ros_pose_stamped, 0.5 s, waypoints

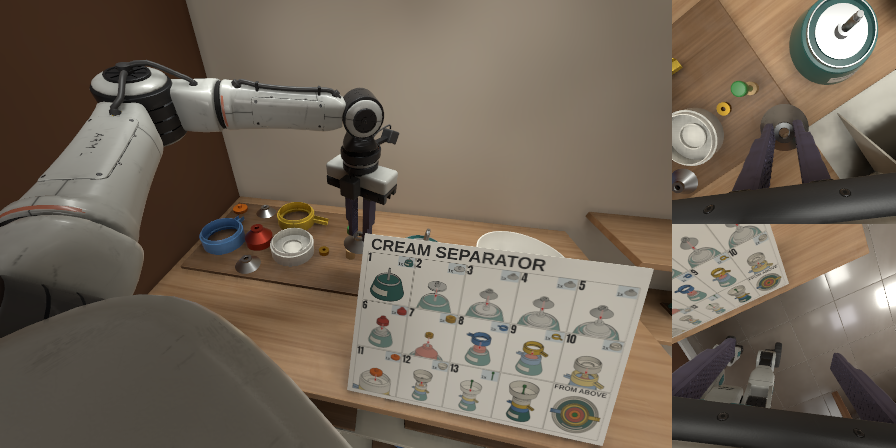R 397 -188 293, -1 0 -100, 0 -100 0, 128. L 485 317 180, 10 1 -99, 10 -99 0, 25. Base. Head 43 38. Camera 133 60 538, 57 54 -61, 69 -73 0
right_pose: {position: {x: 0.3973, y: -0.1877, z: 0.2934}, orientation: {x: 1.000, y: 0.000, z: -0.004, w: 0.002}}
right_gripper: {position: 0.1280}
left_pose: {position: {x: 0.4846, y: 0.3173, z: 0.1800}, orientation: {x: -0.997, y: -0.052, z: -0.050, w: 0.003}}
left_gripper: {position: 0.0253}
base: {forward: 0.0000, left: 0.0000, turn_left: 0.000}
head: {pan: 0.758, tilt: 0.659}

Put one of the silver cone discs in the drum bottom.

right_pose: {position: {x: 0.3974, y: -0.1878, z: 0.2936}, orientation: {x: 1.000, y: 0.000, z: -0.004, w: 0.002}}
left_pose: {position: {x: 0.5679, y: 0.2370, z: 0.2091}, orientation: {x: -0.997, y: -0.052, z: -0.050, w: 0.001}}
left_gripper: {position: 0.0163}
base: {forward: -0.0001, left: 0.0000, turn_left: 0.000}
head: {pan: 0.756, tilt: 0.659}
